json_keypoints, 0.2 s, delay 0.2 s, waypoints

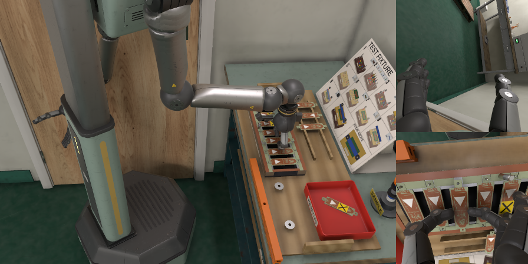R 427 -364 824, 2 5 -100, 46 89 5, 23, tips 0 -23 129, 23 95 135, 0 18 131, -23 90 139. L -218 254 655, -87 -17 -47, -50 39 77, 126, tips 0 76 145, 23 -74 147, 0 -74 147, -23 -74 147. Base. Camera -353 -1021 1845, 39 58 -71, 85 -53 3
{"right": {"points": [424.0, -370.3, 943.8, 416.9, -383.4, 822.9, 436.5, -345.5, 825.1], "thumb": [0.0, -22.7, 128.8], "index": [23.0, 94.7, 134.9], "middle": [0.0, 17.7, 130.8], "ring": [-23.0, 89.8, 139.5]}, "left": {"points": [-113.6, 274.1, 711.4, -253.8, 282.4, 711.7, -181.4, 225.1, 598.5], "thumb": [0.0, 75.7, 144.9], "index": [23.0, -74.1, 146.5], "middle": [0.0, -74.1, 146.5], "ring": [-23.0, -74.1, 146.5]}, "base": [0.0, 0.0, 0.000]}

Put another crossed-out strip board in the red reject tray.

{"right": {"points": [422.3, -369.2, 937.8, 418.3, -376.1, 817.2, 431.7, -350.7, 818.8], "thumb": [0.0, -21.0, 127.9], "index": [23.0, 98.7, 131.9], "middle": [0.0, 13.2, 128.3], "ring": [-23.0, 91.0, 138.8]}, "left": {"points": [-114.2, 273.9, 711.1, -254.5, 282.2, 711.4, -182.0, 224.9, 598.3]}, "base": [-0.1, 0.0, 0.000]}
